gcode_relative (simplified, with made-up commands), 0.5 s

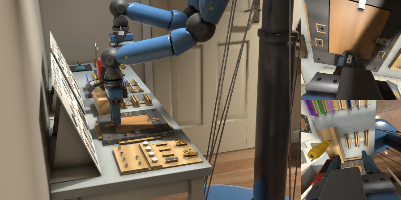R 475 -139 185, -1 0 -100, -99 -16 1, 64. L 523 127 45, 0 0 -100, -14 99 0, 26. Base. Camera 525 1508 585, -9 -94 -33, -99 11 -5

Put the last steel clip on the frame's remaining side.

T2 G91 G1 X-31.5 Y67.2 Z11.3 A0.1 B-0.1 C41.0 S26.2
